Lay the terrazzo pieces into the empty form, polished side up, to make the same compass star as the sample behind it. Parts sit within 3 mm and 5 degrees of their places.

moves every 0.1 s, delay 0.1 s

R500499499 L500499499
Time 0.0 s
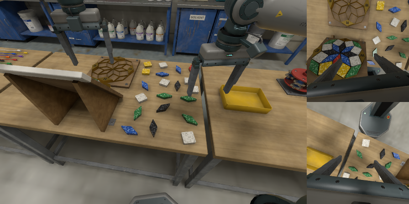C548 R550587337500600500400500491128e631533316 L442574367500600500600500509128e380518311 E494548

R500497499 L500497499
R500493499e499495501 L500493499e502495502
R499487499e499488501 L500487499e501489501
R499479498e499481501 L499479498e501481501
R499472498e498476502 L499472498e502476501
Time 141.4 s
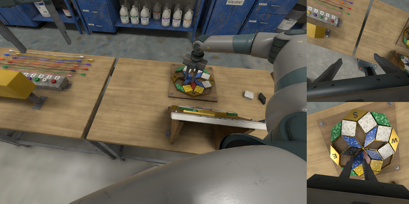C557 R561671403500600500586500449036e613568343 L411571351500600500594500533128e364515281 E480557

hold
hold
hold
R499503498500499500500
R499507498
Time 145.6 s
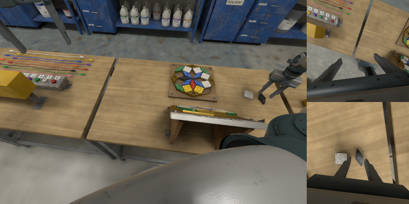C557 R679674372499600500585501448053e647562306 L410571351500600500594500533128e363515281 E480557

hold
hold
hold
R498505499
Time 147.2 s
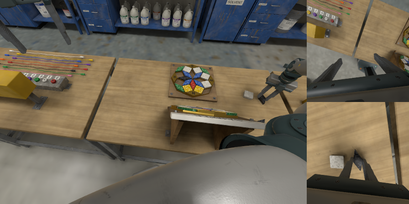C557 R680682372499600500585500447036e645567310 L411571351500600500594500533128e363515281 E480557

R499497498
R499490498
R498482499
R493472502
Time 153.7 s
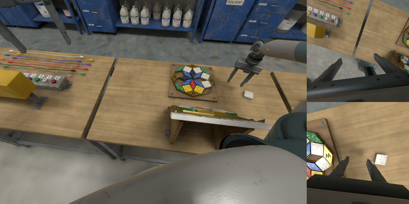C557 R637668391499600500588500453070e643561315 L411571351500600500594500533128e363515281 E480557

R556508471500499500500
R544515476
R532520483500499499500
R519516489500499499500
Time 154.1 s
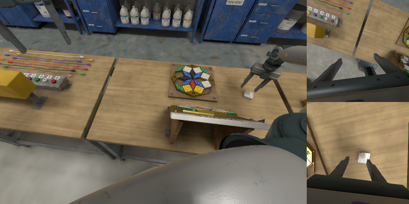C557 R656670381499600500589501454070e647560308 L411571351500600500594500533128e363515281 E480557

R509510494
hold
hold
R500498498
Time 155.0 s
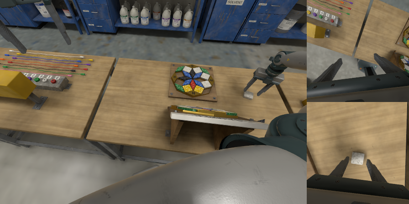C557 R661676379500600500589500455070e647562308 L411571351500600500594500533128e363515281 E480557

R499513499e493507510
R500509499e494506508
R499505499
hold
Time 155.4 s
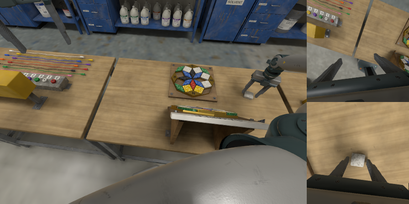C557 R660681379500600500589500455070e645564310 L411571351500600500594500533128e363515281 E480557

hold
hold
R499499498500500500460
R499499498500500500460
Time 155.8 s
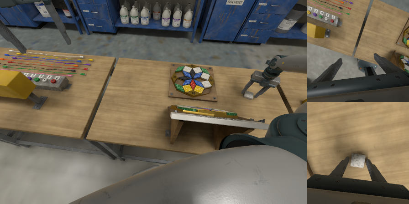C557 R660682379500600500589500455070e645564311 L411571351500600500594500533128e363515281 E480557

R499499498500500500460
R500499498500500500490
R500494498500500500490
R500486499500500500490
R496476500
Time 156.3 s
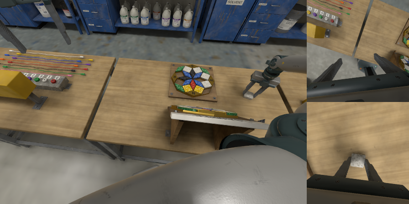C557 R661682379500600500589500455053e645564311 L411571351500600500594500533128e363515281 E480557

R489469501
R478467503
R466470506501501500500
R452477509
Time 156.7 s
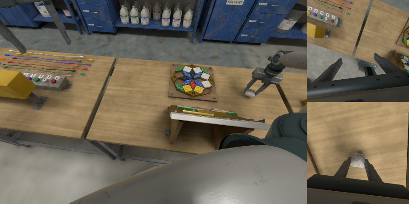C557 R658674379500600500589500455053e647560308 L411571351500600500594500533128e363515281 E480557

R441484512
R433490514500501500500
R429493515
R428496514
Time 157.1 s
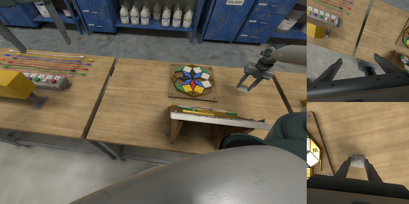C557 R642668383500600501589500454053e647559308 L411571351500600500594500533128e363515281 E480557

R427497514500501501500e481506528
R427497514e478505531
R427498514500501501500
R427498514
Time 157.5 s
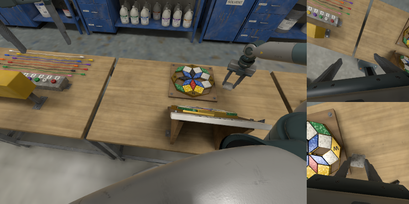C557 R620668388500600500588500453053e642561315 L411571351500600500594500533128e363515281 E480557

R427498514500501500500
R427498514
R428498514500502500500
R428497514e462507536
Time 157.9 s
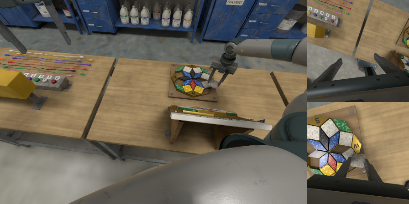C557 R597668393500600500588500452053e634563326 L411571351500600500594500533128e363515281 E480557

R427497514e459506536
R427497515e455506537
R427498514500501500500
R431499513
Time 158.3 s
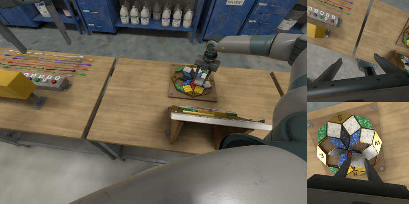C557 R575668399500600500587500451053e623565337 L411571351500600500594500533128e363515281 E480557

R437501512501501500500
R447504510
R460508507501501500500
R473507504
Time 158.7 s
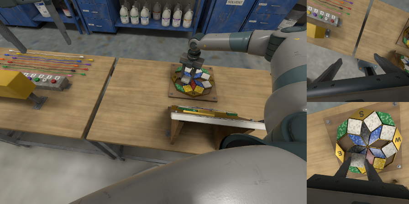C557 R556668403500600500587500450053e609568346 L411571351500600500594500533128e364515281 E480557

R485505502
hold
hold
hold
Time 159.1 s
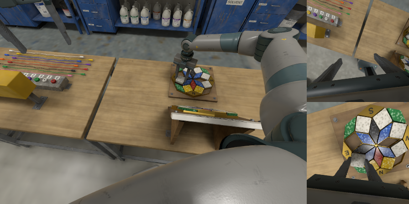C557 R548671405500600500586500449053e604570349 L411571351500600500594500533128e364515281 E480557

hold
R499503498
R499508498
R499511498
R500511499
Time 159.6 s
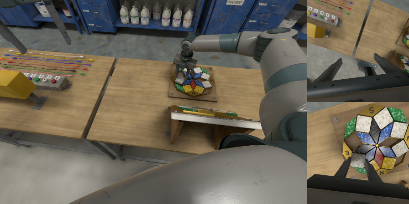C557 R547672405500600500586500449053e603570349 L411571351500600500594500533128e364515281 E480557

R500508499
R500505499500501500510
R500502498500501500507
hold
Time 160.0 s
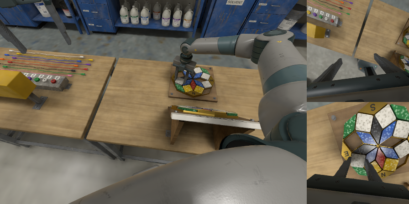C557 R547676405500600500586500449055e602572349 L411571351500600500594500533128e364515281 E480557

R500500498500500500500
R500498499
R500491499
R500483499
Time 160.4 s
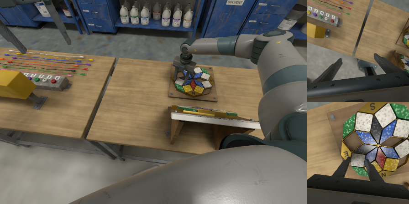C557 R547676405500600500586500449060e602573349 L411571351500600500594500533128e364515281 E480557

R505479496500498500500
R513480492500496500493
R525484487500494500500
R536488481500493500500e531488484
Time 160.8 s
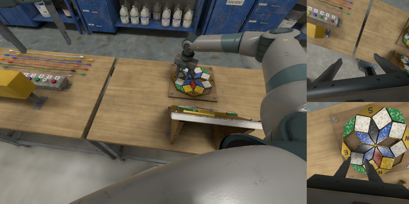C557 R550670403500600500587500451053e605570348 L411571351500600500594500533128e364515281 E480557

R547491475500492500500
R555494470500491500500
R560496466500491500500
R561498463500491500500
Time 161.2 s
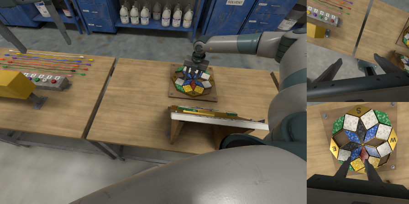C557 R562668397500600500591500458053e617566341 L411571351500600500594500533128e364515281 E480557

R561499462500492500500
R560499461500492500500
R559499459499492500500
R558499457499491500500
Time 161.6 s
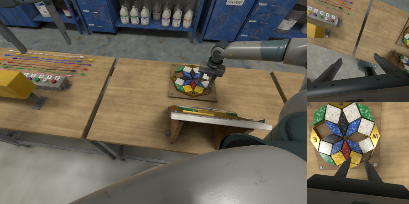C557 R581668386500600501594501466053e632563328 L411571351500600500594500533128e363515281 E480557

R556499455499491500500
R554499453500491500500
R552499450500492500500
R550498448500492500500
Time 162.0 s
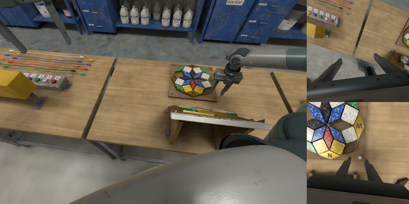C557 R601668371499600500597501477053e644560313 L411571351500600500594500533128e363515281 E480557

R547499445500492500500
R543499442500491500500
R538499439500491499500e520483448
R533499436500491499500e518484446 Le501502502
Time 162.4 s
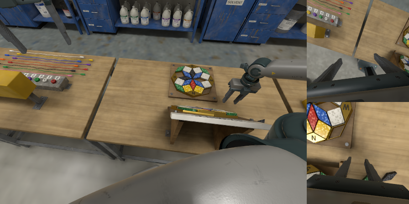C557 R614668356499600501599501484053e653554296 L411571351500600500594500533128e363515281 E480557

R525499433500492500500
R518499432500492500500
R510504435499492500500
R504509441499491500500
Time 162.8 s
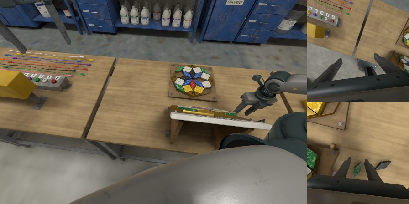C557 R623668333500600501600500495053e659549278 L411571352500600500594500533128e363515282 E480557

R500516453499492500500
R498520466500493500500e501501495
R498516479500495500500
R498509489
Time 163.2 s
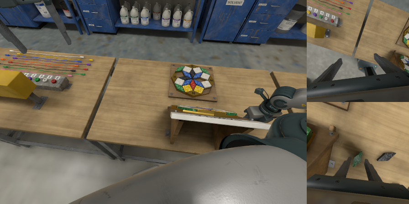C557 R624673319500600500600500504053e660545271 L411571352500600500594500533128e363516282 E480557

hold
hold
hold
R499499499
hold
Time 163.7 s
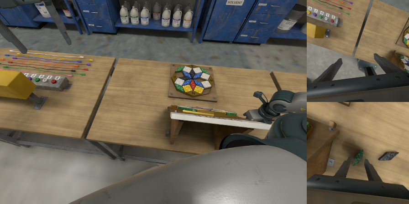C557 R623675318500600500600500506053e660546271 L411571352500600500594500533128e363516282 E480557

hold
R500500500
hold
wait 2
R499506499
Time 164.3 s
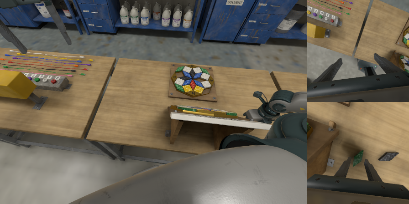C557 R623675318500600500600500506053e660546271 L411571352500600500594500533128e363516282 E480557

R499513499
R499517499
R500516499
R500512499
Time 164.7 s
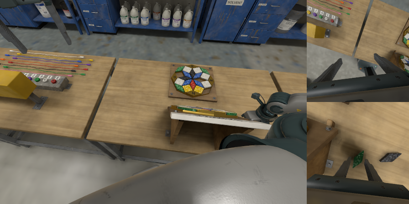C557 R623679318500600500600500506053e660548274 L411571352500600500594500533128e363516282 E480557

R500508498
hold
hold
hold
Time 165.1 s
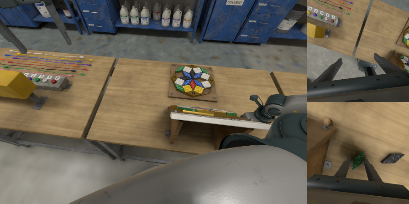C557 R623682318500600500600500506053e659549277 L411571352500600500594500533128e363516282 E480557

R499499499500500500460
R499499499500500500460
R499499499500500500460
R500499499500500500490
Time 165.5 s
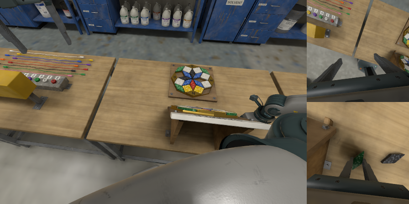C557 R623682318500600500600500505036e659549277 L411571352500600500594500533128e363516282 E480557

R500498499500500500490
R500491499500500500490
R500482500
R500473505500503500500
R500468513500505500500
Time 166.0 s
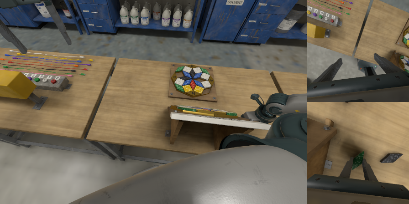C557 R623680318500600500600500505036e659548275 L411571352500600500594500533128e363516282 E480557

R499469526500509500500
R499474539500511500500
R497481552500512500500
R493487562500512500500
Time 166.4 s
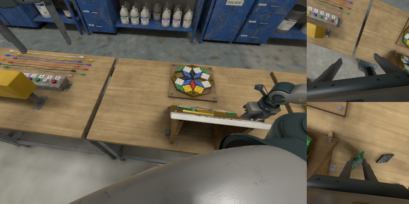C557 R624671327500600500600500496036e660546273 L411571352500600500594500533128e363516282 E480557

R488492566500512500500
R483496567500513500500
R477497566501513500500
R472498565501513500500
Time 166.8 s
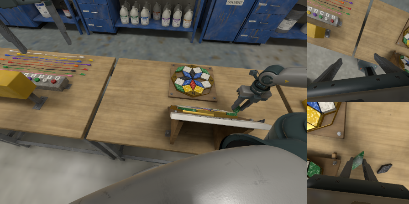C557 R621669344499600499599501484036e657551285 L411571352500600500594500533128e363516282 E480557

R466498562501512499500
R461498559501512499500
R455498555501513499500e470515555
R452498551501513500500e467513554
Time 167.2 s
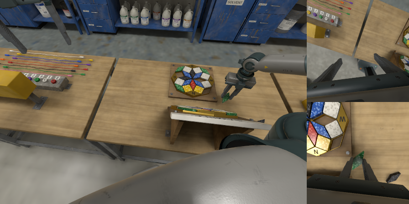C557 R612669365500600500596500471036e650557302 L411571352500600500594500533128e363516282 E480557

R452500544501513500500
R456502537500512500500
R464506527500512500500
R472508519500510500500
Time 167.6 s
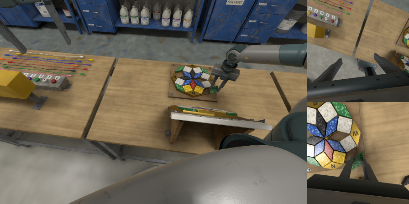C557 R596669381500600500590500456036e641560318 L411571351500600500594500533128e363515281 E480557

R483507510501507500500
R491503504501504500500
hold
hold
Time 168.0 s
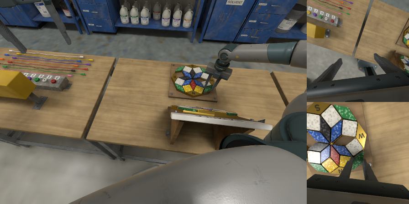C557 R591671385500600500586500449036e636563324 L411571351500600500594500533128e363515281 E480557

hold
hold
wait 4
R500502498
R500507498
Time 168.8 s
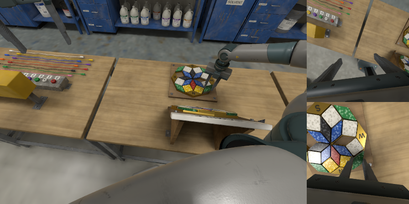C557 R591671385500600500586500449036e635563324 L411571351500600500594500533128e363515281 E480557

R499510498
R499510499
R499508499
R500505499500499500510
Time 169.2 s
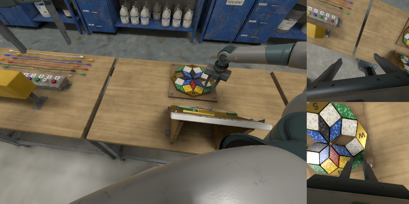C557 R591674385500600500586500449036e635564325 L411571351500600500594500533128e363515281 E480557

R500502499500499500507
R500499499
R499491498
R500483498
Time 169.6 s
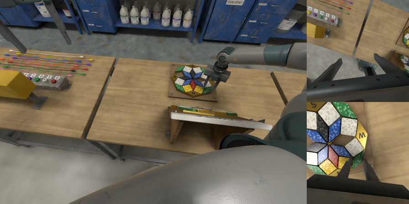C557 R591676385500600500586500450043e634565325 L411571351500600500594500533128e363515281 E480557

R504479495
R510481489500501500510
R520485481
R529489473
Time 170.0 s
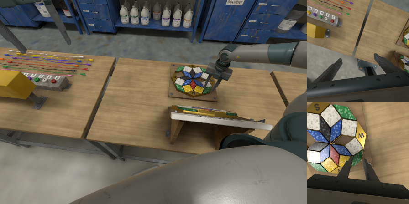C557 R592671384500600500586500450050e637563323 L411571351500600500594500533128e363515281 E480557

R539492465
R546495458
R550496455
R551498453500501500500
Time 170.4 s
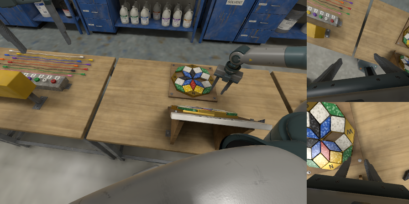C557 R602668375499600500586501449053e645559312 L411571351500600500594500533128e363515281 E480557

R552498453
R552499453
R552499453
R552499453e517486453 Le501501502
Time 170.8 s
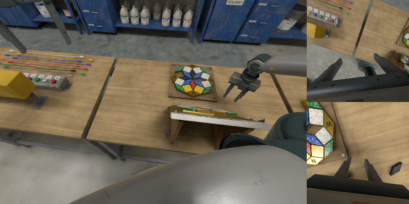C557 R619668361499600500586501448053e653555297 L411571351500600500594500533128e363515281 E480557

R552499453e515487453
R551499453
R551499453500501500500
R551500453
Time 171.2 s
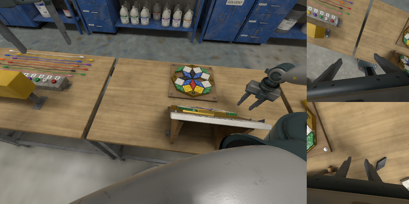C557 R635668346499600500586501448053e658550281 L411571352500600500594500533128e363516282 E480557

R548503457
R542509461e504493472
R534516469
R524520478
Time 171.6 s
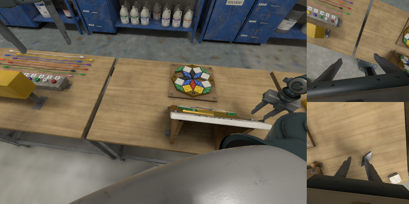C557 R650669333499600500585501448053e660545269 L411571352500600500594500533128e363516282 E480557

R515516486
hold
R502502497500501499500
R500500498
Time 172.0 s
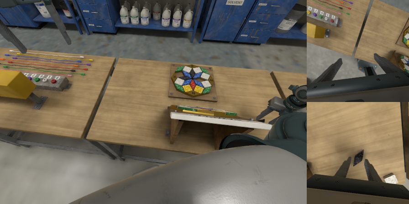C557 R656675327499600500585501448053e660546267 L411571352500600500594500533128e363516282 E480557

hold
hold
hold
R500505499
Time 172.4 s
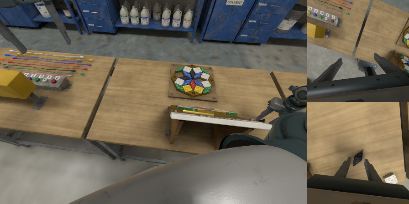C557 R656675327500600500585500447053e660546268 L411571352500600500594500533128e363516282 E480557

R500512499
R499516499
R499516499
R499512499
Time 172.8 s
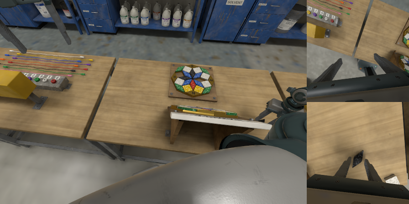C557 R657678327500600500585500447053e660547270 L411571352500600500594500533128e363516282 E480557

R500508499
R499504499
hold
hold
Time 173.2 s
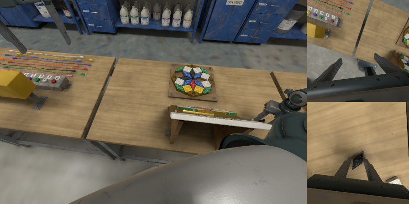C557 R656682327500600500585500447053e660548273 L411571352500600500594500533128e363516282 E480557

R499499499500500500460
R499499499500500500460
R500499499500500500464
hold
R500497499
R500490499
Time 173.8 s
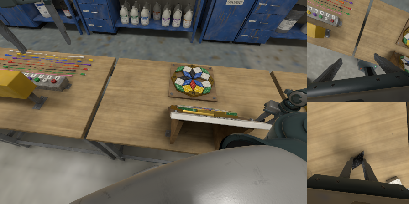C557 R657682327500600500585500447036e660548273 L411571352500600500594500533128e363516282 E480557

R499482499
R494473504500503500500
R488467510500506500500
R480468520500509500500e501500496
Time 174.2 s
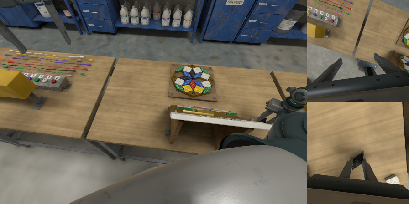C557 R656678327500600500585500447036e660547270 L411571352500600500594500533128e363516282 E480557

R471474531500511500500
R461481542500512500500
R454488550500513500500
R450492554500513500500
